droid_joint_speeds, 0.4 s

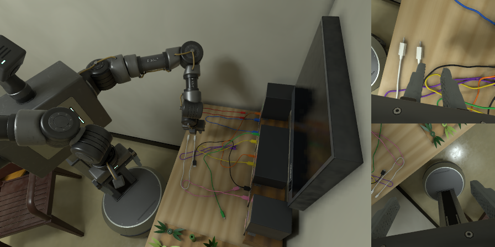R joints 147 -12 -131 96 -28 50 -155, 455 40 468, 0 0 -100, 1 -100 0, 110. L joints 85 61 -120 115 -74 -21 85, 352 476 111, -8 24 -97, 87 49 5, 25. Torso joints 856. Base. Camera 835 32 1084, -47 37 -80, 74 66 -13

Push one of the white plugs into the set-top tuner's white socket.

[0.00, 0.00, 0.00, 0.00, 0.00, 0.00, 0.00, 0.00, -0.24, 0.01, 0.02, -0.12, 0.25, 0.00, 0.06, 0.77, 0.000, 0.000, 0.000, 0.000]
